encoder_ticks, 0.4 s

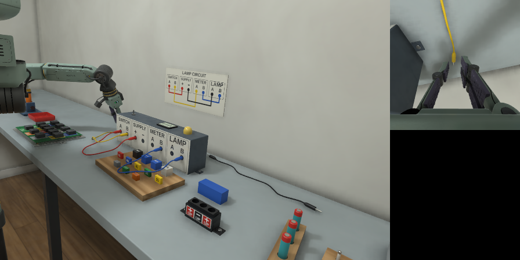R joints -65 96 84 124 -77 -80 -40, 726 20 71, 42 1 -91, 32 93 16, 26. Torso joints 618. Base. Camera -147 -867 392, 85 45 -27, 49 -87 9
1313,3140,3002,3454,1176,1135,1591,26,618,0,0,2048

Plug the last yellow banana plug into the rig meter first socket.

1411,3139,3034,3260,1011,1056,1713,26,619,0,0,2048
